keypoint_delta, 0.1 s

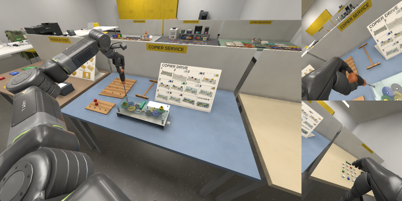R 567 370 -18, 24 91 35, 51 -42 75, 96, tips 15 -12 123, 21 106 124, 4 106 125, -13 107 122, -28 104 102. L -190 300 653, 0 100 0, -24 0 -97, 12, tips 15 -26 125, 16 -61 126, 7 -45 62, -11 -43 56, -22 -42 51. Base. Head 37 38. Camera 593, -2 64 77, 100 2 0

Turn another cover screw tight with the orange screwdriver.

R500500500t500500500r500500500 L498500500509499510491499489t501491498i501510497m500500500r500500500l500500500 B500500500
